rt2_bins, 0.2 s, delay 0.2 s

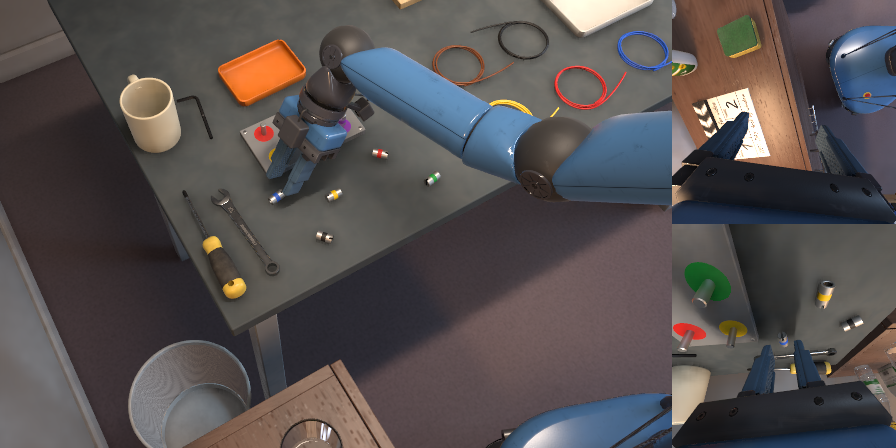R 283 -764 44, 53 1 -85, -2 100 0, 29. L 451 -77 150, 14 -17 -97, -80 56 -22, 94. Camera 624 -273 989, -32 -35 -88, -76 65 2

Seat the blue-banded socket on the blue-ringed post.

0 129 128 125 128 128 128 176 128 128 128 128 128 128 0
